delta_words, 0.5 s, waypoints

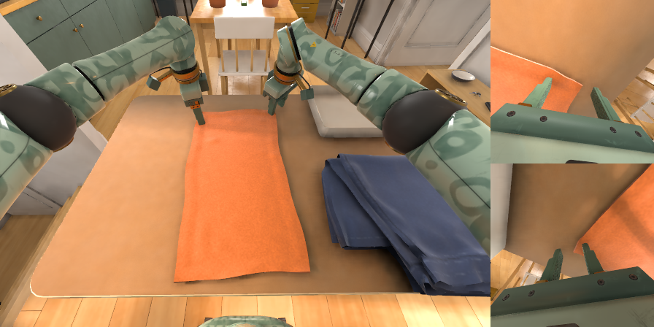R 99 381 516, -5 97 24, -70 14 -70, 38. L -141 377 491, 4 99 14, -23 -13 96, 75. Base. Head 0 53. Camera 405, 0 80 61, 100 0 0

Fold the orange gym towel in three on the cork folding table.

R up 12 away 1 ccw 3 tipright 1 L left 1 up 13 away 2 tipaway 1 cw 1 close 3 B500500500 E500500
